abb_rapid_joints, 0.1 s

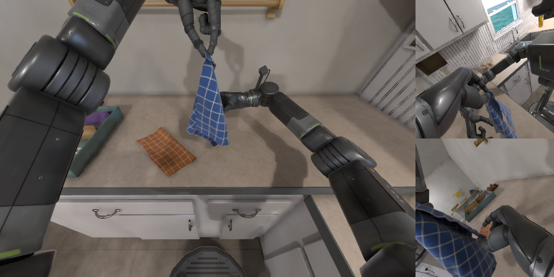R joints 76 25 -61 59 142 -75 6, 520 -18 161, -71 67 -22, 68 73 0, 18, tips 15 24 124, 16 70 126, 6 44 74, -10 41 66, -21 39 59. L joints 113 5 -62 33 139 -111 -47, 446 2 365, -33 -20 -92, 32 89 -31, 0, tips 15 -40 123, 16 -55 124, 7 -45 63, -10 -43 56, -22 -42 51. Torso joints 306. Base. Head 0 42. Camera 93 0 435, 72 0 -69, 0 -100 0
T_ROB_R: MoveAbsJ [75.5,25.2,-60.5,58.5,141.7,-74.6,6.0], vmax, fine, tool0;
T_ROB_R: g_MoveTo 17.9;
T_ROB_R: Set_thumb [15.2,23.8,124.5];
T_ROB_R: Set_index [15.7,69.7,125.9];
T_ROB_R: Set_middle [5.8,43.7,74.2];
T_ROB_R: Set_ring [-9.8,40.7,65.7];
T_ROB_R: Set_little [-21.3,39.4,59.4];
T_ROB_L: MoveAbsJ [112.7,5.2,-61.7,33.2,139.2,-110.7,-46.7], vmax, fine, tool0;
T_ROB_L: g_MoveTo 0.0;
T_ROB_L: Set_thumb [15.3,-39.9,122.9];
T_ROB_L: Set_index [16.4,-54.9,123.8];
T_ROB_L: Set_middle [6.6,-45.0,63.1];
T_ROB_L: Set_ring [-9.9,-42.8,55.7];
T_ROB_L: Set_little [-21.9,-41.9,50.9];
Set_torso [306.2];
Set_base [0.0,0.0,0.0];
Set_head [0.1,42.0];

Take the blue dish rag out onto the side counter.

T_ROB_R: MoveAbsJ [72.8,25.3,-58.5,63.9,139.5,-72.0,8.1], vmax, fine, tool0;
T_ROB_R: g_MoveTo 17.5;
T_ROB_R: Set_thumb [15.1,24.0,124.5];
T_ROB_R: Set_index [15.5,69.2,125.9];
T_ROB_R: Set_middle [5.7,43.8,74.3];
T_ROB_R: Set_ring [-9.9,40.7,65.9];
T_ROB_R: Set_little [-21.1,38.8,60.1];
T_ROB_L: MoveAbsJ [112.8,5.2,-61.7,33.1,139.2,-110.8,-46.7], vmax, fine, tool0;
T_ROB_L: Set_thumb [16.9,-52.3,118.0];
T_ROB_L: Set_index [18.2,-44.0,119.5];
T_ROB_L: Set_middle [6.6,-45.1,63.1];
T_ROB_L: Set_ring [-9.9,-42.5,55.9];
T_ROB_L: Set_little [-21.1,-41.1,51.5];
Set_base [0.0,0.2,0.0];
